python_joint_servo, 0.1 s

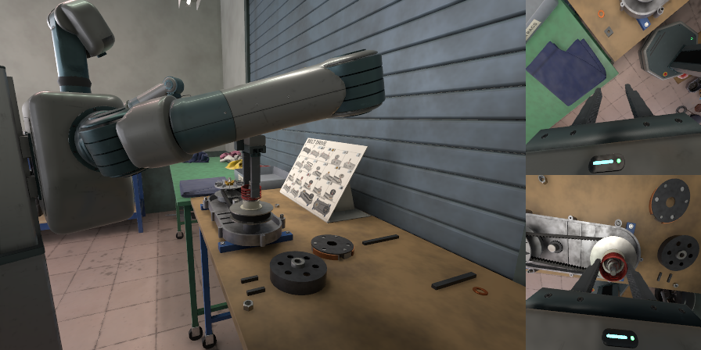R joints 109 47 -95 135 -75 87 -71, 431 -191 974, 0 0 -100, -39 -92 0, 60. L joints 98 64 -68 116 106 -114 4, 486 380 1065, 0 0 -100, -80 -60 0, 56. Torso joints 626. Base. Camera -73 -775 1188, 67 71 -21, 73 -69 -1
right.servo_j([1.908, 0.824, -1.667, 2.352, -1.310, 1.516, -1.232])
right.gripper.move(0.060)
left.servo_j([1.703, 1.110, -1.182, 2.031, 1.856, -1.993, 0.062])
left.gripper.move(0.056)
torso.move(0.626)
base.move(0.000, 0.000, 0.000)

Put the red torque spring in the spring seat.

right.servo_j([1.898, 0.825, -1.671, 2.358, -1.324, 1.511, -1.228])
right.gripper.move(0.050)
